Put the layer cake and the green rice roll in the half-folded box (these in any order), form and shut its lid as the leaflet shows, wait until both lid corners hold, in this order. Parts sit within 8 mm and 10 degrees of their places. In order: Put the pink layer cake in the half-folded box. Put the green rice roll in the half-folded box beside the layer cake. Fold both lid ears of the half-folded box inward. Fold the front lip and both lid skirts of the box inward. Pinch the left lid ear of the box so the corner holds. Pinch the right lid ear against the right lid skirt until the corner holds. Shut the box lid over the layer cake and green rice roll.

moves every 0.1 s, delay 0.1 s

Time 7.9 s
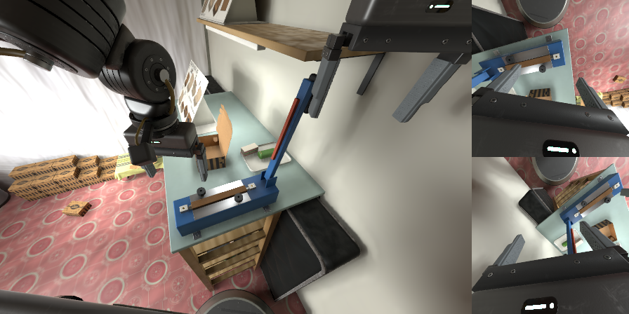C544 R545532302500600500400500510110e594471260 L468573308500600500400500510110e407487298

hold
B499500505
B497500516
B494500532
L498500499 B490500548
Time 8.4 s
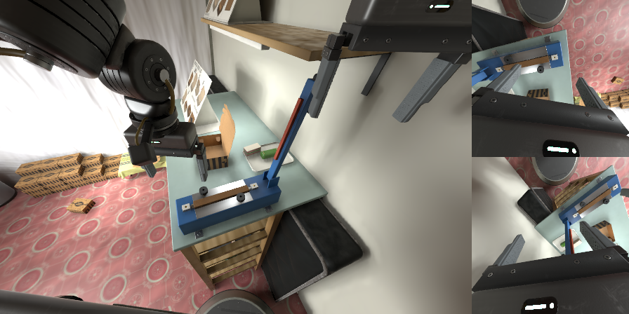C544 R545532302500600500400500510110e594471259 L468573308500600500400500510110e407487299

R497499499 B488499559
R497499499 L497500498 B487499568
B486499570
B486499569
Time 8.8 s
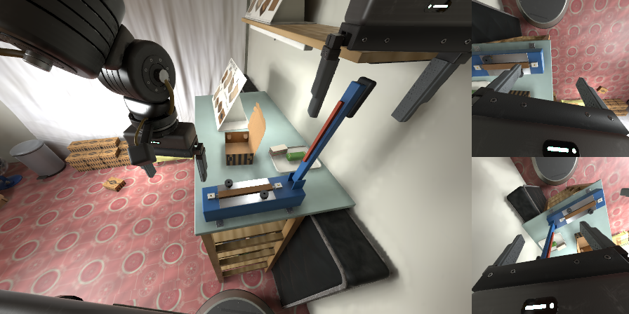C544 R544531302500600500400500510110e595471258 L468573308500600500400500510110e409487301

B487499564
B489499556
B491500543
R501500500 B494500529
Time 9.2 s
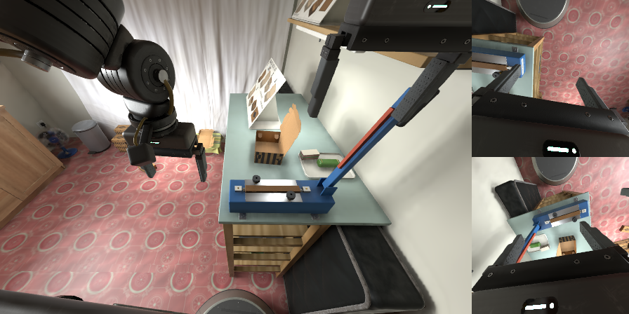C544 R544531302500600500400500510110e594471259 L468573308500600500400500510110e408487300

L502500501 B498500513
R503501500 B500500506
R503501501 B500500508
B500500516
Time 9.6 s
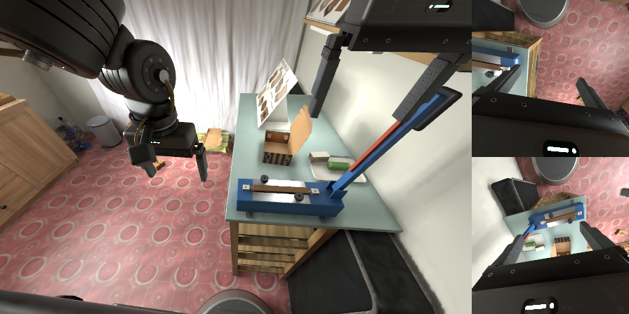C544 R545532302500600500400500510110e593471259 L468573308500600500400500510110e407487298

B500500524
B500500531
B500500537
B500500544
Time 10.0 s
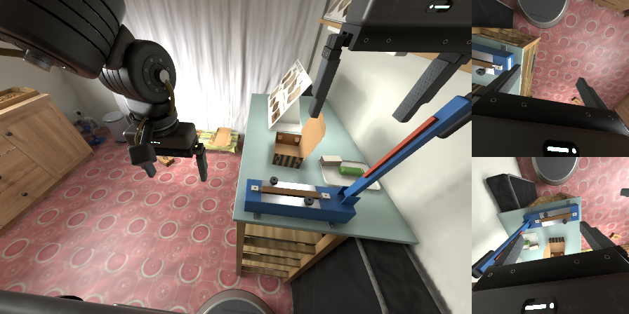C544 R545532302500600500400500510110e594471259 L468573308500600500400500510110e408487300

R500500501 B500500550
B500500555
B500500562
L498500499 B500500566
